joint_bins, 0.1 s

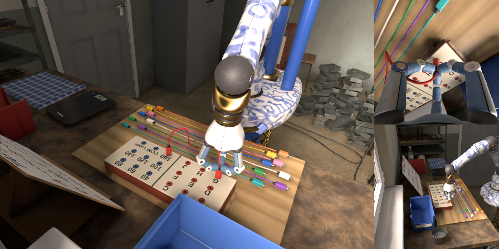R joints -26 35 -18 92 12 55 -10, 549 119 83, 0 0 -100, 97 25 0, 7, tips 0 -12 132, 9 5 131, -10 6 131. Torso joints 575. Base. Camera 968 263 521, -71 -41 -58, -52 85 3

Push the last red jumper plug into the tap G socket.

128 126 128 126 127 132 129 35 128 128 128 128 128 128 128 128 128 128 128 128 128
